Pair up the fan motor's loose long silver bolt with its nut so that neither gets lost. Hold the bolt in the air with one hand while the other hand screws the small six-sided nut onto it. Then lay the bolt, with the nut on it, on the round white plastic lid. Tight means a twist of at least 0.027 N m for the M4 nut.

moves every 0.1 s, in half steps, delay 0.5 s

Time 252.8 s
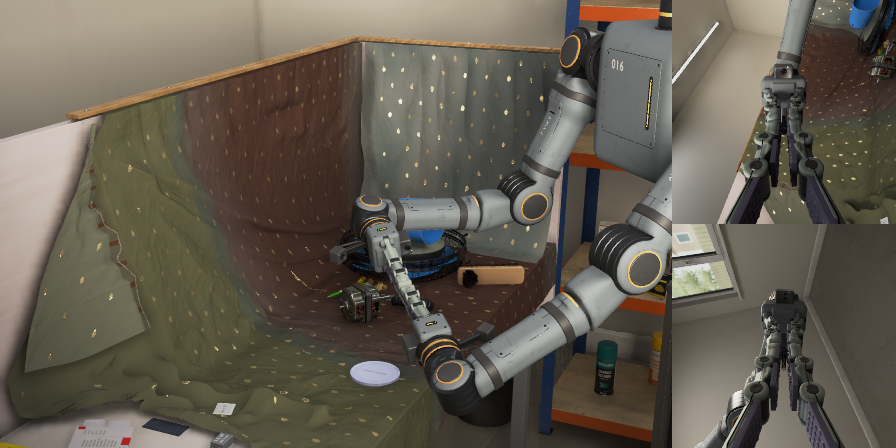C518 R526654642524524406511595528006e591637718 L528656633475476594512595527006e609626601

R502498501534536364500 L504496501463464637500
R503498500536536365500 L504498501463464637500
R503498500536536365500 L504496501464464638500
R503498500537536363500 L504496501464466638500
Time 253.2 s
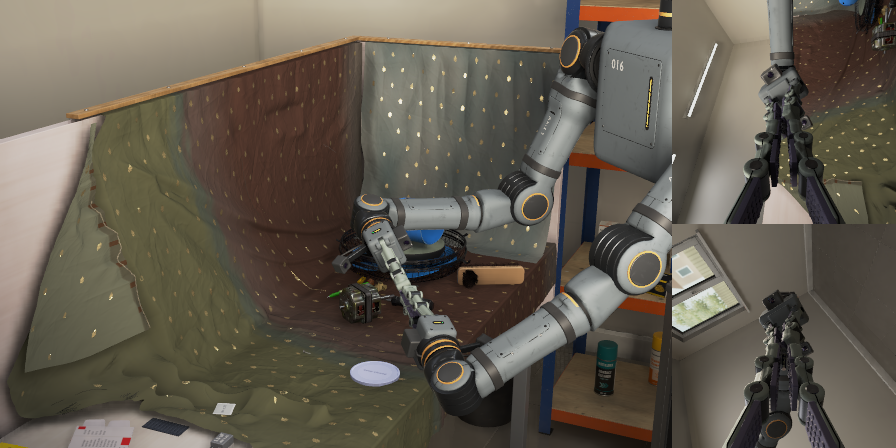C518 R526653642524525406555576534006e591637718 L528656633475476594466593515006e609626601

R500496500536536362500 L503496500463466637500
R500498500536536362500 L502496501463466637500
R502498501534536364500 L504496501463464637500
R503498500534538364500 L504496501464464638500
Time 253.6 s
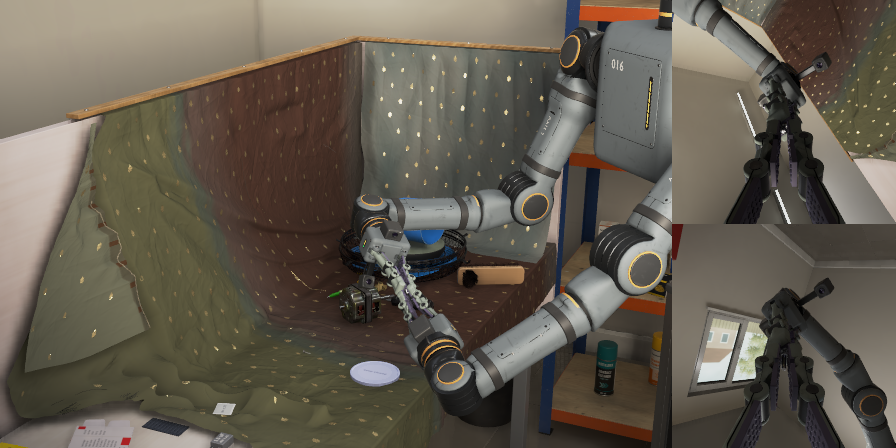C518 R526654642524525406596508527006e591637718 L528656633475476594411543487006e609627601

R503498500536538362500 L506498502464464638500
R503498500537536363500 L504496501464466638500
R503498500536536362500 L504496501463466637500
R501498498534536364500 L504496501463464637500
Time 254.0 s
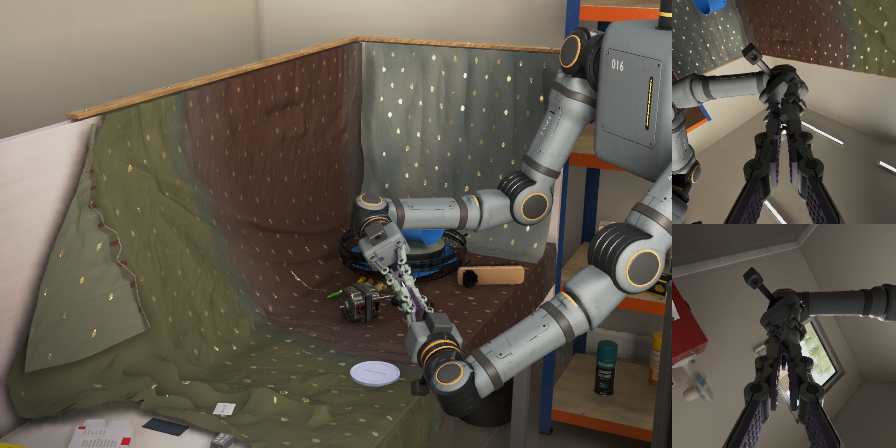C518 R526654642525525406576435502006e590637718 L528656633475475594412465468006e608626601

R503498500534536364500 L504496501464464638500
R503498500536536365500 L504496501464464638500
R503498500537536363500 L504496501466466636500
R502498501537536363500 L504496501463464637500
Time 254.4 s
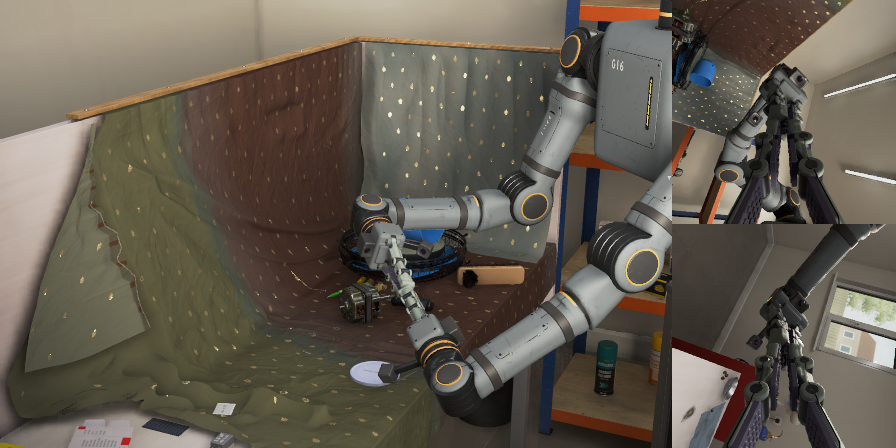C518 R526654642525525406507403476006e590637718 L528656633476475594470410468006e607625600

R502498501536538362500 L504496501463464637500
R502498501536538362500 L504496501464464638500
R503498500534538364500 L504496501464464638500
R503498500536536365500 L504496501464464638500
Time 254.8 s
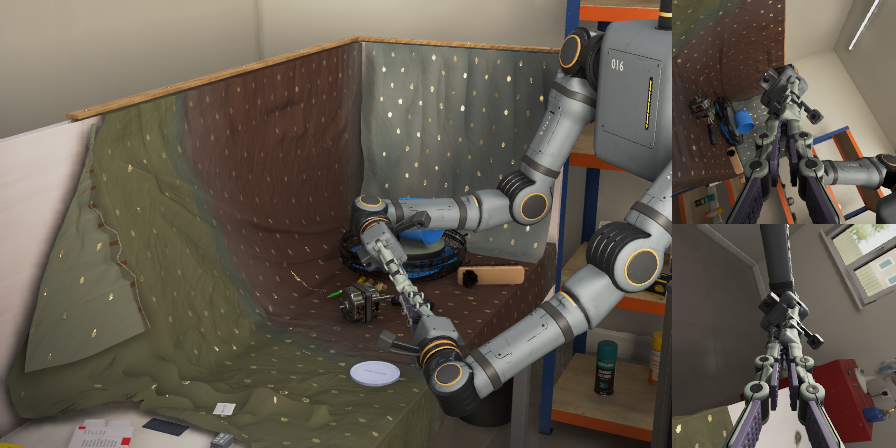C518 R526653642525525406434434465006e590637718 L528656633476475594547413489006e607625600

R503498500536536365500 L504496501464464638500
R503498500536536362500 L504496501466464636500
R503498500535534369500 L504496501466466629500
R503498500525526405500 L504496501476476594500
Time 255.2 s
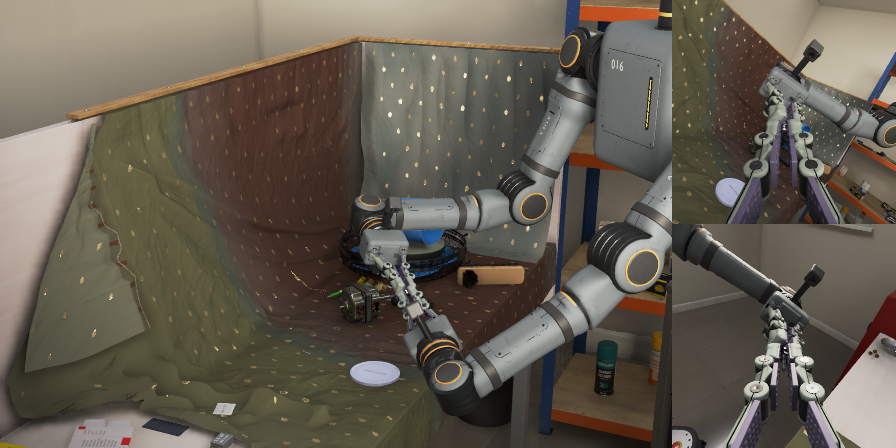C518 R526653642525524406403507477006e591637718 L528656633476476594594471517006e607625601

R502498501514514447510 L504498501486486553500
R502498501505506481507 L503496500
hold
hold
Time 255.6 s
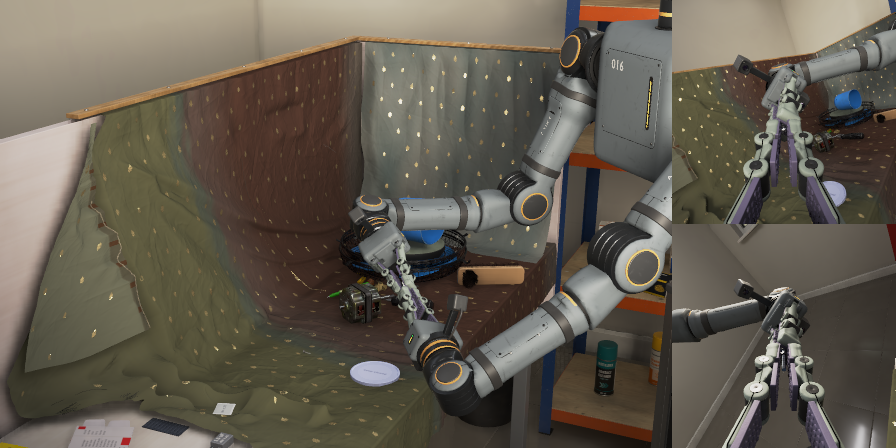C518 R526653642524524406434575503006e591637718 L528656633476476594581548533006e608626601

R503498500500500500500
hold
hold
hold
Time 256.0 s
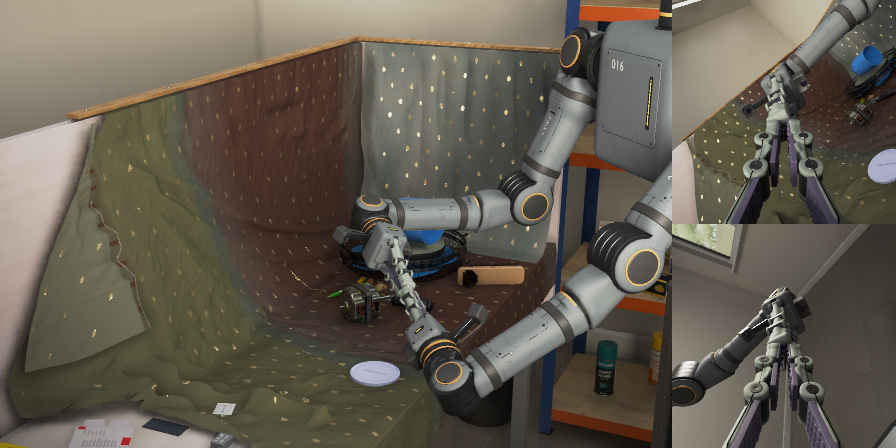C518 R526654642524524406463592514009e591637718 L528656633476476594558574534006e608626601

hold
R503498500489488542500 L504498501511510458500
R503498500478478585500 L504496501522522415500
R503498500468468620500 L504496501532532380500
R502498501465466633500 L504496501535534369500
R502498501464464635500 L503496502536536365500
R502498501464464638500 L503496502536536365500
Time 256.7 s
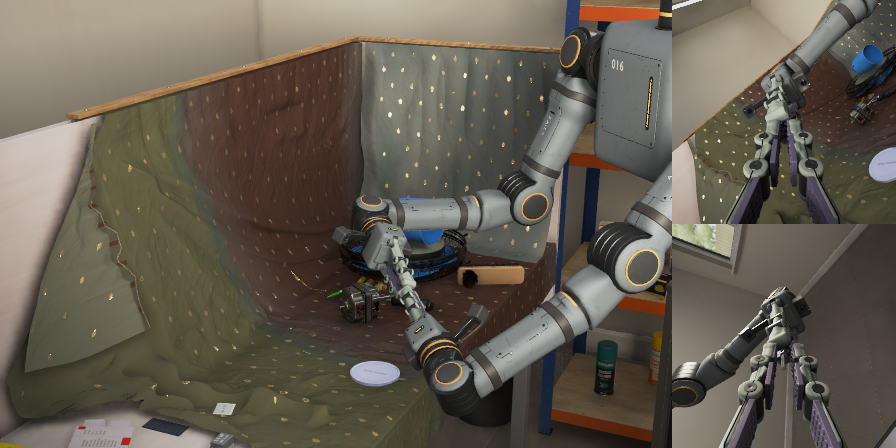C518 R526654642524524406462592514013e591637718 L528656633476476594559573534006e608626601

R503498500464464638500 L504496501536536365500
R503498500464464638500 L504496501534536364500
R503498500466464636500 L504496501536536362500
R503496500466464636500 L504496501536536362500
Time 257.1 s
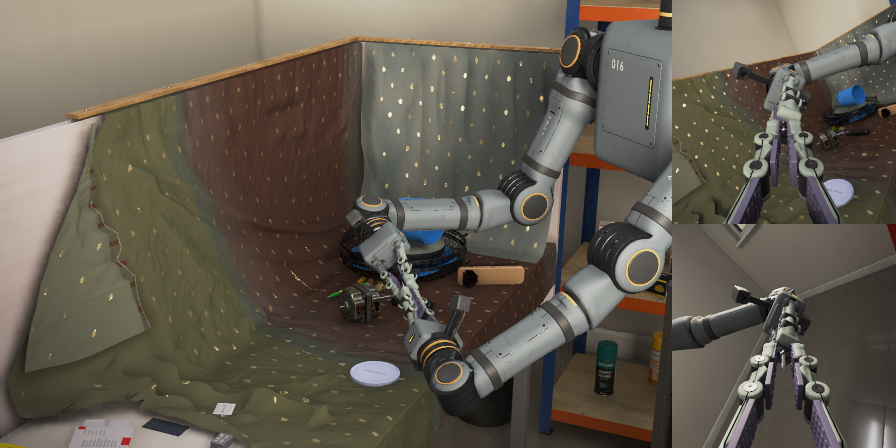C518 R526654642524524406415551491013e591637718 L528656633476476594594517529006e608626601

R502496501464462638500 L504498501537536363500
R502498501464462638500 L504498501536536365500
R502498501464464638500 L504496501536536365500
R503498500466464636500 L504496501536536365500
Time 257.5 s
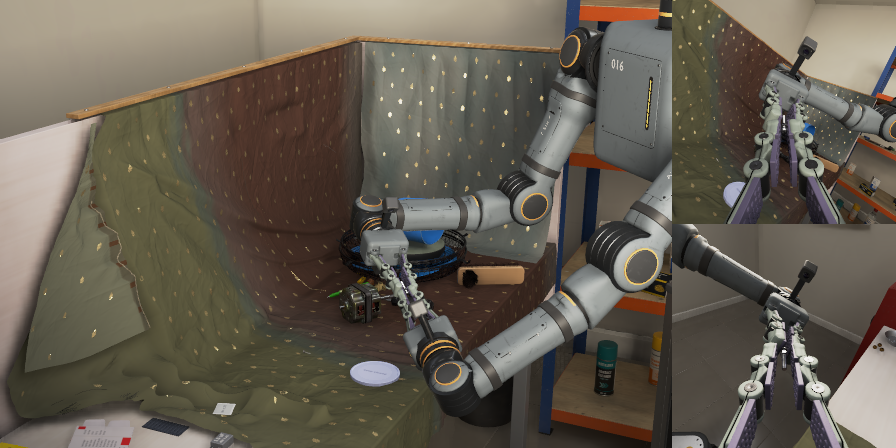C518 R526654642524524406408474470013e591637718 L528656633476476594581442506006e608625601

R503498500466464636500 L504496501537536363500
R503498500466464636500 L504496501537536363500
R503498500464464638500 L504496501536536362500
R502498501464464638500 L504496501536536362500
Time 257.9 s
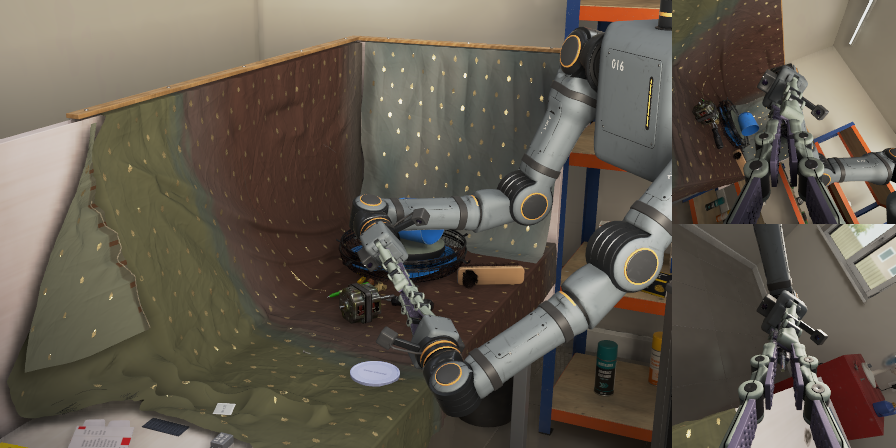C518 R526653642525525406461414467013e590637718 L528656633476475594517404479006e607625600

R502498501464464638500 L504496501534536364500
R502498501466464636500 L504496501536536365500
R503498500466464636500 L504496501536536365500
R503498500466464636500 L504496501537536363500
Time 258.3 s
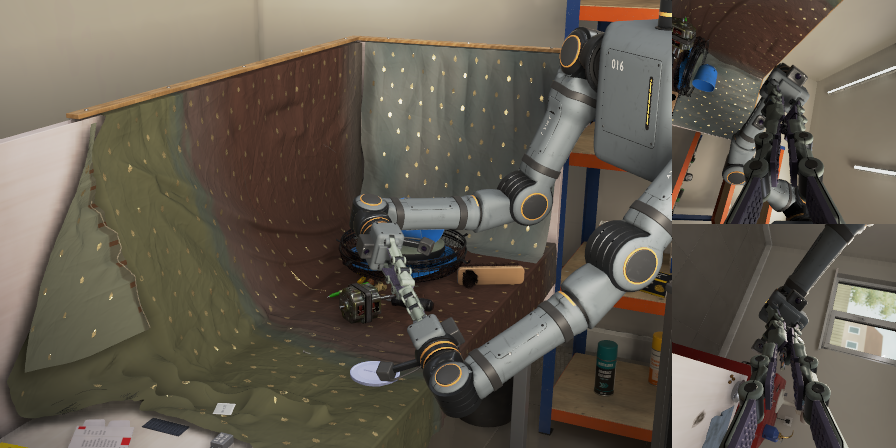C518 R526653642524525406538409485013e591637718 L528656633476475594441427465006e607625600

R503498500464462638500 L504496501536536362500
R503498500464462638500 L504496501536536362500
R503498500464464638500 L504496501534536364500
R503498500466464636500 L503496500534534364500
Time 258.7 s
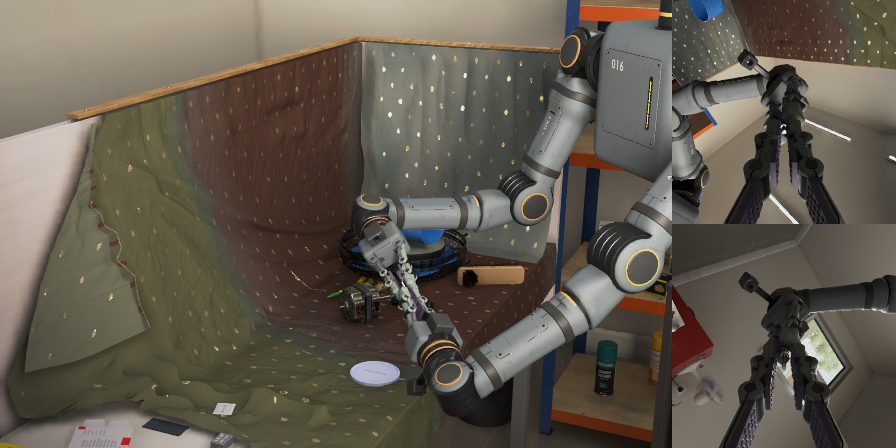C518 R526653642524525406592462513013e591637718 L528656633476475594404497474006e607625601

R502498501466464636500 L503496500534534364500
R502498501466466629487 L503496500534534371500
R502498501475474595500 L504498501526524406500
R503498500485486554500 L504498501514514447500
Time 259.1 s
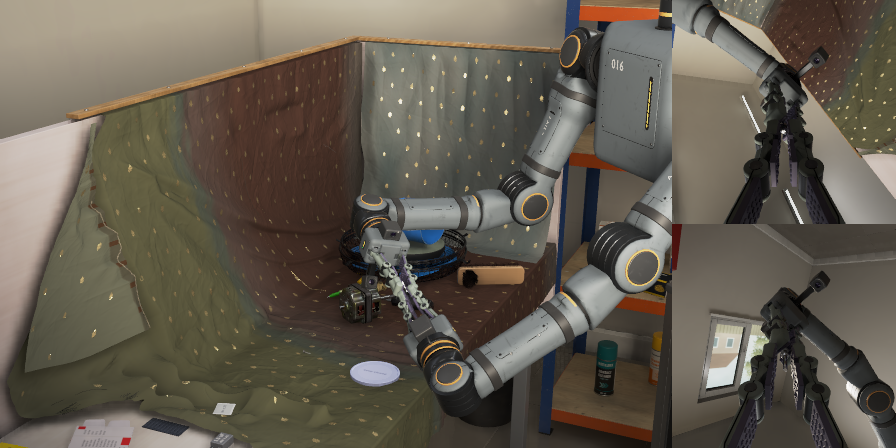C518 R526654641524525406586539533013e591637718 L529656633475475594428569499006e608626601

hold
hold
hold
hold
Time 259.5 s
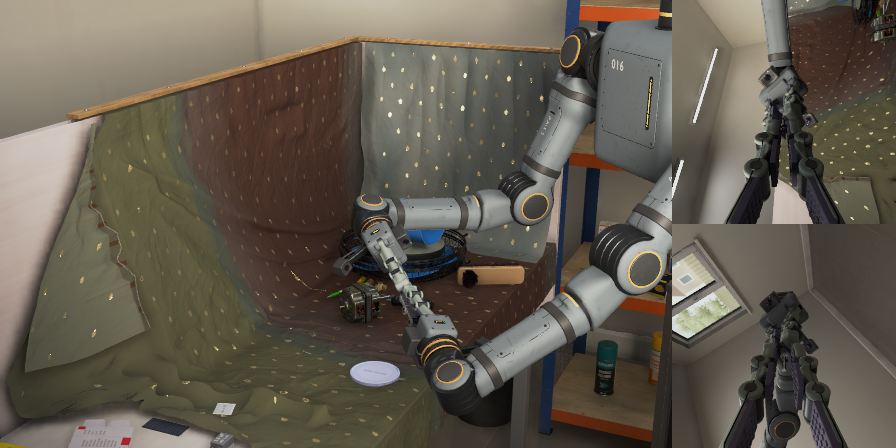C518 R526653642524525406528591531010e591637718 L528656633475476594496597524006e608626601

hold
hold
R503498500511510458500 L503496502489488542500
R503498500522522415500 L503496502478478585500
